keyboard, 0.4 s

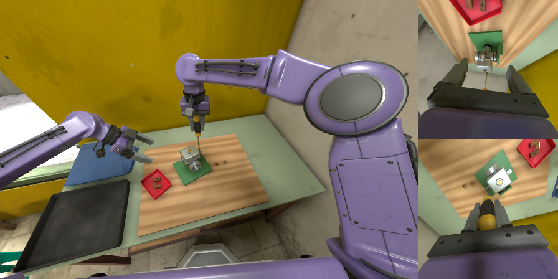R -47 368 403, 0 100 0, -100 0 -9, 30. L -240 442 343, 63 77 13, -21 0 98, 85. Base. Camera 641, 0 74 67, 100 0 0

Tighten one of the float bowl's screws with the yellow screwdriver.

R> d2 s1 e51 x30
